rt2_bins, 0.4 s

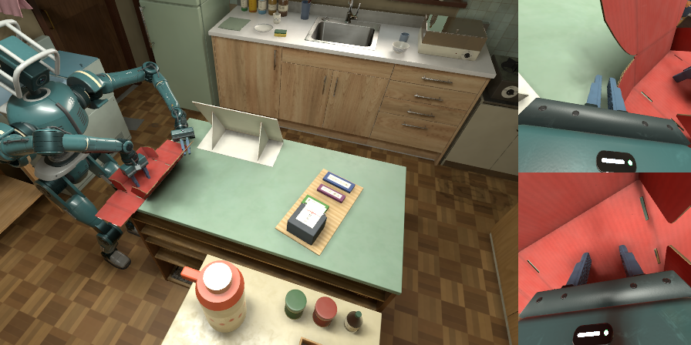R 407 9 876, 13 -1 -99, -26 -96 -2, 52. L 523 227 905, 54 -69 -49, -79 -61 -1, 12. Base. Camera 1269 -649 1945, -25 62 -74, 93 37 -1

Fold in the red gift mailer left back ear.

0 128 128 128 128 128 128 136 105 120 128 116 119 94 157 128 128 128
